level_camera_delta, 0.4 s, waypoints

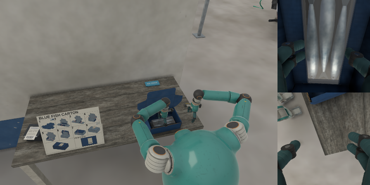R 433 1097 896, 0 100 0, 1 0 100, 86, tips 0 -52 146, 12 51 147, -12 51 147. L 216 1199 920, 0 100 2, 25 1 -97, 69, tips 0 46 145, 12 -40 146, -12 -40 146. Base. Camera 1236, 1 69 73, 100 -2 0

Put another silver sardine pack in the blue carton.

R500500500500500500501t500500500i500500500m500500500 L500502500499500501508t500504500i500495501m500495501 B500500500
